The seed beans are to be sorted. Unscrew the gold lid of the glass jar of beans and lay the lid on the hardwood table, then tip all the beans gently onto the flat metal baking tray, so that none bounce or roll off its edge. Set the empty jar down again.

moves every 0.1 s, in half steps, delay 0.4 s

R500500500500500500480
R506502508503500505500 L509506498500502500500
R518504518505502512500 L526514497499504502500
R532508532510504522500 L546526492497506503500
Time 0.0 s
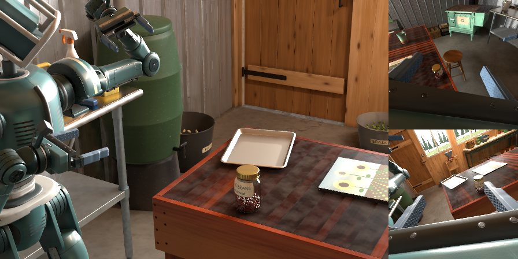C523 R431643585571508570569513429110e351701551 L450603680558528424419531450110e450646760

R545512544516506532500 L563538491497508503500
R555516555521508542500 L576550489497512503500
R563520564527512551500e567480505 L586560490496514505500
R566524567529516558500e577480514 L589568488496514507500e497618432
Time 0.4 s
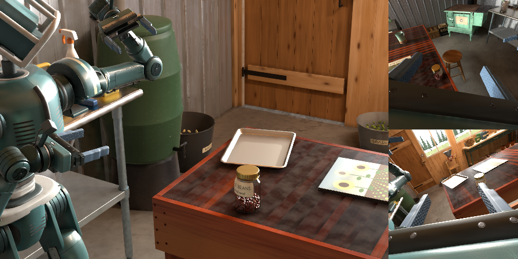C523 R434644589571511569567521428090e353700550 L455606679556528422417529452110e454652755

R566526567530520561500e579478521 L588574490496512507500e470604458
R562526566529524558500e578478527 L586576491496512505500e462592466
R561526563529526558500e577480535 L584578489496514505500
R560528559530528556500e575480544 L583578487496516507500
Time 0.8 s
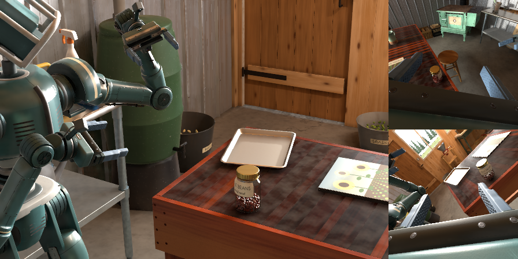C523 R447648602571523567548554431090e366696551 L473618677547528416412525459110e459676739

R558528558530530556500 L579582485496516507500
R554526557530532554500 L577584485494516507500
R555526555528534554500 L575584484494516507500
R553528553526538553500 L575586484496516507500
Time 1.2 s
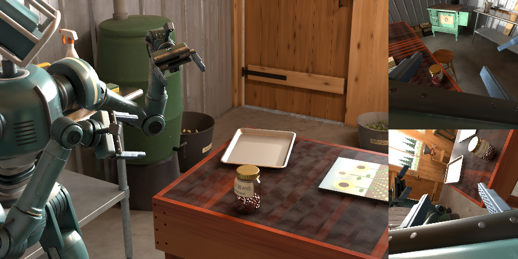C523 R460653615569539561507580440090e382691558 L491635675536528411407520468110e452692732

R551528552527540551500 L573586484496516505500
R550528552525542549500 L570588483496516507500e510506474
R548528549526542547500e543470554 L568588480496516507500e517498470
R545528546524544546500e537454530 L564590479498518508500e525490472
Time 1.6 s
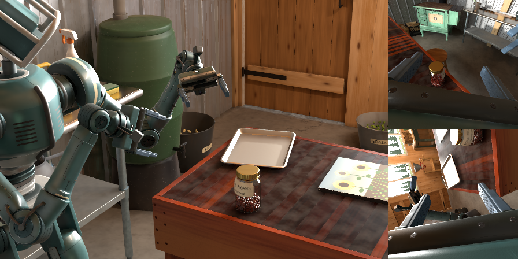C523 R472659626565554553462584461090e395687570 L507653672524526406403514479110e449699726

R542528543523546544500e534442512 L561592478498520508500e531480472
R537526538520544539500e531440507 L555588476496518507500
R531522530517540534500e525450514 L546580476496516507500
R525520522513534527500e521466523 L532570476498514508500
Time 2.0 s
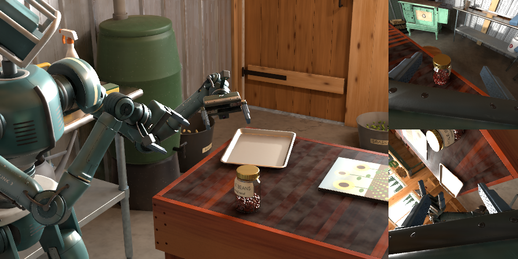C523 R481664636560565546431572489090e403683579 L520669669512524404401509489110e450700722

R518516516510528522500e514478523 L519558476500514506500
R511512512508522515500e511482513 L508544479499510504500
R507508506505516510500e507484504 L499530483499506502500
R503506503502510507500e504488501 L495518488
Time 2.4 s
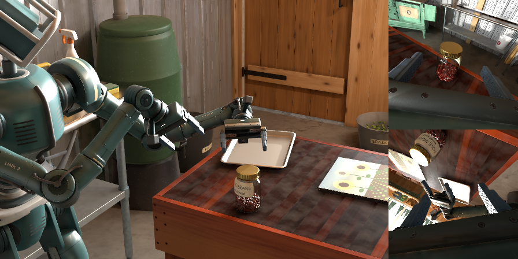C523 R488670643554576537416548524090e410670583 L531689663497521402400502504110e459693714

hold
R500500500
hold
hold
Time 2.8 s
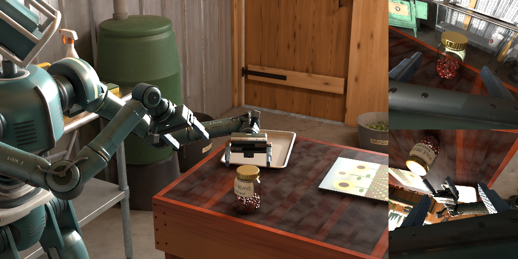C523 R490672645552579534416540536090e412667585 L531696660491520403400500510110e462691711

L501506496
L501516490
L500526477
L499534466
L497538453
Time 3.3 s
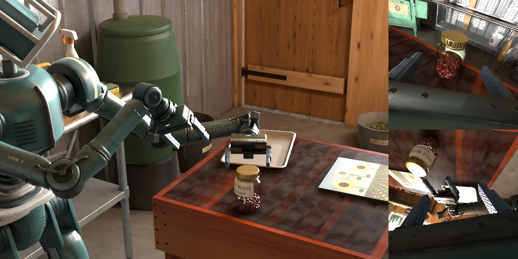C523 R490672645551579533416539537090e412666585 L531697660491521403400500509110e461692710

L496534441
L496526436
L495520438
L494514448
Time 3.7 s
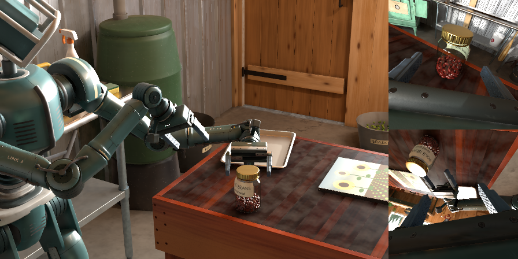C523 R490672645551579533416539537090e412666585 L531704653491521403400500509110e461693707

L496510457
L497506468
L498506477
L498504487
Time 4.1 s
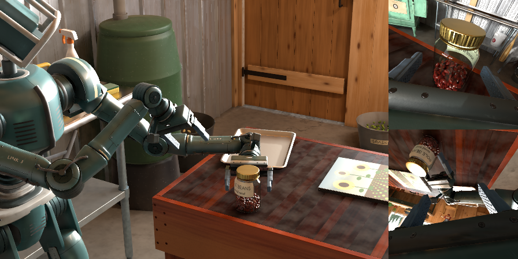C523 R490672645551579533416539537090e412666585 L530708641491521403400500509110e461694701

L500500494
hold
hold
L499500502500500500460
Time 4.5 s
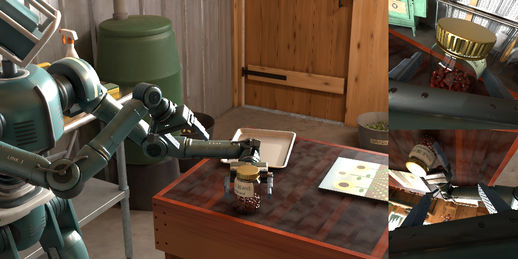C523 R490672645551579533416539537090e412666585 L530710635491521403400500509110e460694698

L499500502500500500460
L500500500500500500460
L500500500500500500460
L500500500500500500460
